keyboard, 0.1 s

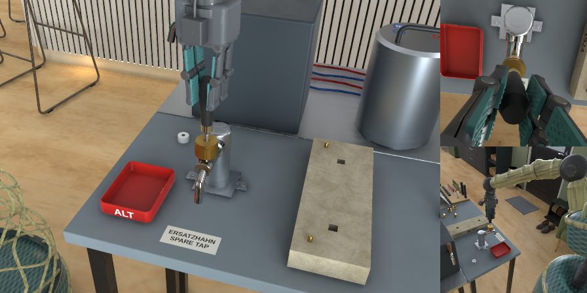R -10 348 626, 0 100 -1, 89 0 -45, 22. Camera 595, 2 59 81, 100 -3 0

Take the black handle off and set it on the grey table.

> q6 x22
